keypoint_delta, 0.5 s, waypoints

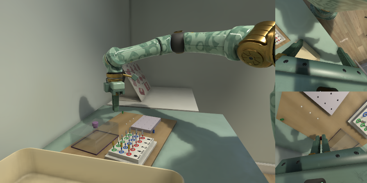R -96 239 680, -1 100 1, 40 1 -92, 7. L 273 16 189, 0 100 0, 40 0 -92, 110. Base. Camera 335, 0 24 97, 100 0 0

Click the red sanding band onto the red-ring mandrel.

R586500386506499494500499507 L500500500500500500500500500 B500500500
